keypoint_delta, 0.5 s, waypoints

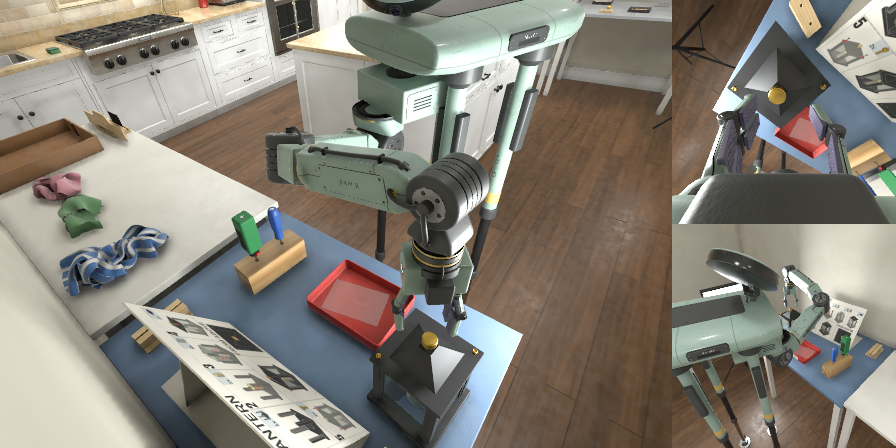R 106 480 310, 0 100 -1, -100 0 1, 66. Base. Camera 1505, -5 66 75, 100 7 0

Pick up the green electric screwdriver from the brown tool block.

R375491663480496432488495483 B500500500
